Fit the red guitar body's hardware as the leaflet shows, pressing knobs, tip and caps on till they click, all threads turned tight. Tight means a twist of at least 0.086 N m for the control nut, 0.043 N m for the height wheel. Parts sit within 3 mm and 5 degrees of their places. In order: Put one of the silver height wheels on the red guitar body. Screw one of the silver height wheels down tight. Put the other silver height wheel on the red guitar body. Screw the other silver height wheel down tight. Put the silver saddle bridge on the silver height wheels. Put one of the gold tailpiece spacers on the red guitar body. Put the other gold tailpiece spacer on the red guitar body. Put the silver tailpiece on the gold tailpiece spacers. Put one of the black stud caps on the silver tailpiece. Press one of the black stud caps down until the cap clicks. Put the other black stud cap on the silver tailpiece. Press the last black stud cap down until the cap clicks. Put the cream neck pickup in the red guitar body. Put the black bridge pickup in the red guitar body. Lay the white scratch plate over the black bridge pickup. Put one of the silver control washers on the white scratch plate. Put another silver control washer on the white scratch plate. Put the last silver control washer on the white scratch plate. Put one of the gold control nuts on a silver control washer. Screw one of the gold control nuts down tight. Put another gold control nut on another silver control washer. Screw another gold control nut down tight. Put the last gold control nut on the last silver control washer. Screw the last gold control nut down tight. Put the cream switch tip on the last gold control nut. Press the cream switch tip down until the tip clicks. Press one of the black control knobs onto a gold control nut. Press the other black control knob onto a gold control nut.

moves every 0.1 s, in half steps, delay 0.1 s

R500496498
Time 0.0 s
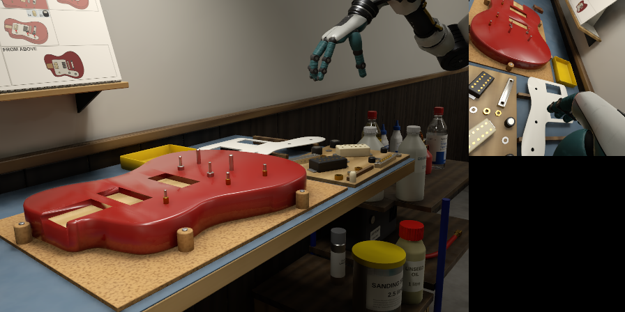C514 R566513514500600500405500468096t515488623i521606624m504606625r487607622l472604602e652501556

Rm500498500
Ri498500500m500481499r500489501l500498501
Ri496500500m500456485r500458494l502476507
R502498496i495500500m502445462r502437467l506446496
Rm502460457r503450448l507440468
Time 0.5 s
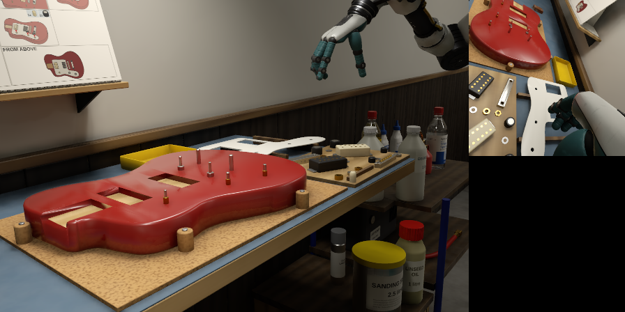C514 R566513514500600500405500468080t515488623i517606624m504560608r488561613l474576609e652501556

Ri498500500m502483470l505462455
Rl501489465
Rm500499494l500500486
Rm500500495r500501495l500501494
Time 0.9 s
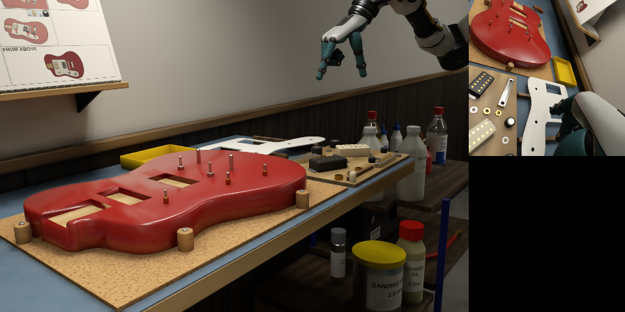C514 R566513514500600500405500468072t515488623i515605624m506543578r490539571l478538563e652501556

R503496494
R505494489500498500500
R511490479500494500500
R518486470502490500500
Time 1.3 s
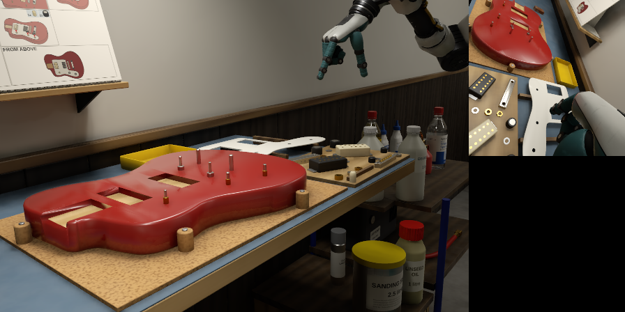C514 R567513512500600500406500467072t515488623i515606624m506543574r490540566l478539560e652502555

R528482455502486500500
R535478444500482500500
R540476436500480500500
R540474436500480500500
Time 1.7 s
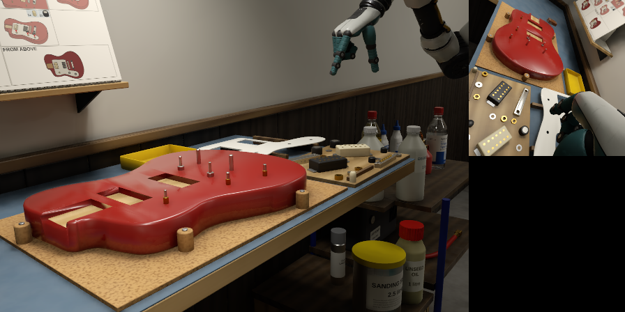C514 R573509502500600500410500456072t515488623i515606624m506543574r490540566l479539560e650508546

R536476440500482500500
R528480451500486500500
R523486462500490498500
R515490476500492498500
